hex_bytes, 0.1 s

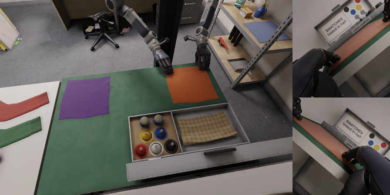R 124 664 622, 25 81 -53, 34 -59 -74, 96, tips 15 -12 123, 21 108 123, 4 111 125, -12 108 121, -28 104 102. L 328 664 652, -5 81 -59, 7 59 80, 96, tips 15 13 123, 21 -108 123, 4 -111 125, -13 -108 122, -28 -104 102. Base. Camera 638, -1 84 54, 100 1 0

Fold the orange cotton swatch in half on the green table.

80D7D07EE8008008000BE8008008008008008008027EE80380080080080080080080B82A7E68008008000B18008008008008008007FA8187F5800800800800800800800800800
